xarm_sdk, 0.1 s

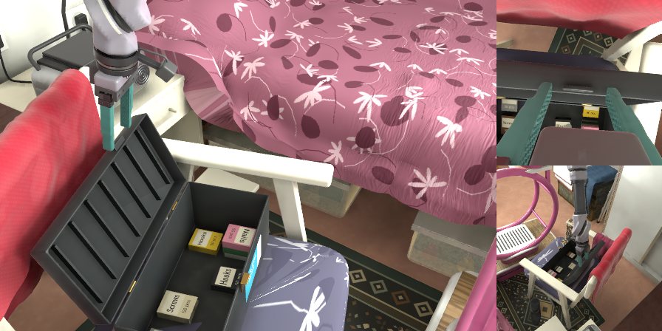R 166 -813 746, 6 -19 -98, -94 -34 0, 58. Camera 612 -212 1269, -62 -44 -65, -57 82 -1
arm.set_servo_cartesian([166.4, -812.9, 745.6, 179.8, -11.3, -69.9])
arm.set_gripper_position(612)

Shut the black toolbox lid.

arm.set_servo_cartesian([167.9, -814.6, 733.8, 179.8, -11.5, -69.9])
arm.set_gripper_position(558)
